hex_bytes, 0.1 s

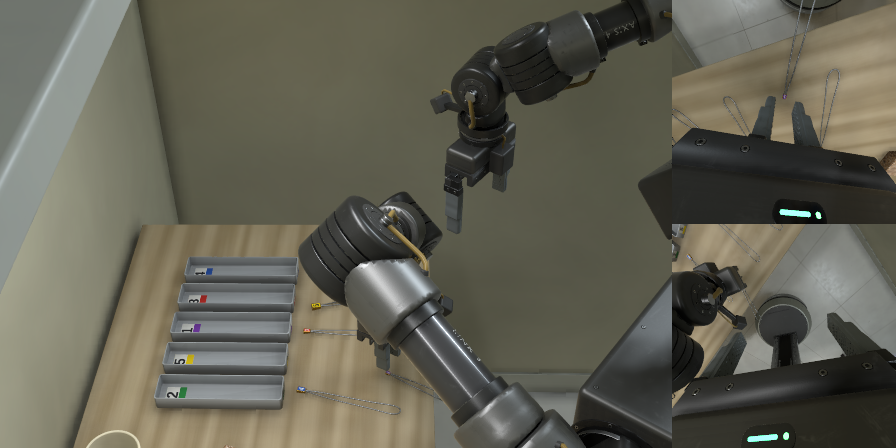R 170 909 1122, 0 100 0, 64 0 77, 110. L 36 1157 1055, 0 100 0, -53 0 -85, 24. Camera 1201, -3 64 77, 100 4 0

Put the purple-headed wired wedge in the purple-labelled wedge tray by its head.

8008008008008008000008027FD85C800800800C82
